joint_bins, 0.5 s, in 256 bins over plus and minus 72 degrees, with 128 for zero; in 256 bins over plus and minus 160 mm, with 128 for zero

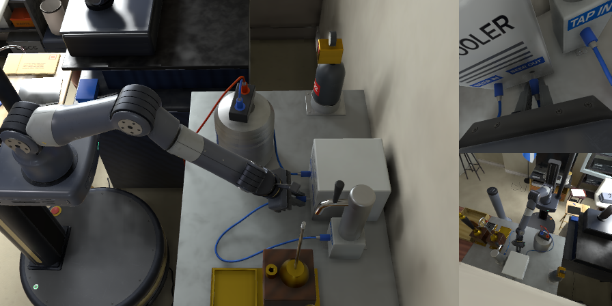R joints 9 71 54 39 20 -40, 791 -71 836, 65 12 -75, 1 -99 -15, 16. Torso joints 519. Base. Camera 671 -746 2097, -6 55 -83, 100 4 -4

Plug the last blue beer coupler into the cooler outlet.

128 131 121 122 130 135 1 128 128 128 128
